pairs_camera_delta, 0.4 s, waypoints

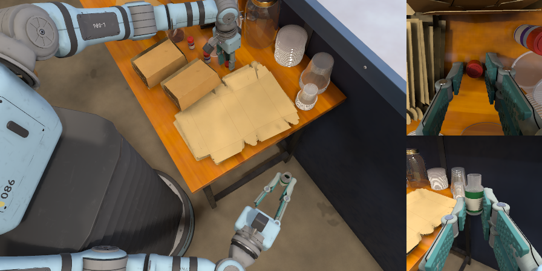R 182 112 671, 57 -72 39, 82 49 -30, 19. L 85 -256 1012, 10 39 91, -59 -72 37, 30. Camera 860, -10 -39 -92

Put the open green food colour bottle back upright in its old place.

R: position x=+0 y=+0 z=+0 grip=-19 | L: position x=+0 y=-7 z=-25 rotation rx=+0.0 ry=+2.3 rz=+1.4 grip=+5
